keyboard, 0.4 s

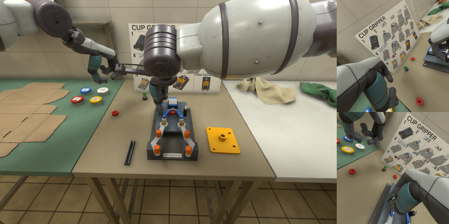R -28 322 459, 1 100 -1, 3 1 100, 1, tips 22 42 153, 25 70 155, 9 56 79. L -232 267 563, 0 100 0, -52 0 -85, 8, tips 24 -38 133, 26 -78 136, 8 -54 93. Base. Camera 391, 0 60 80, 100 0 0

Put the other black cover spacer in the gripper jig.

R> f5 s1 x1 L> x1
